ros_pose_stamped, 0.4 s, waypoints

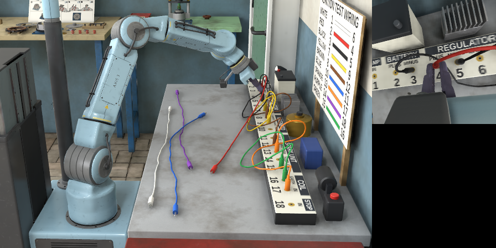R 584 337 64, 66 -1 -75, -1 -100 0, 10. Base. Camera 412 -1302 597, -5 92 -38, 100 4 -1
pose: {position: {x: 0.5838, y: 0.3373, z: 0.0638}, orientation: {x: 0.936, y: -0.003, z: 0.353, w: 0.002}}
gripper: {position: 0.0103}
base: {forward: 0.0000, left: 0.0000, turn_left: 0.000}

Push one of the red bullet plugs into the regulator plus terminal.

pose: {position: {x: 0.5838, y: 0.3373, z: 0.0557}, orientation: {x: 0.936, y: -0.003, z: 0.353, w: 0.002}}
gripper: {position: 0.0000}
base: {forward: 0.0000, left: 0.0001, turn_left: 0.000}
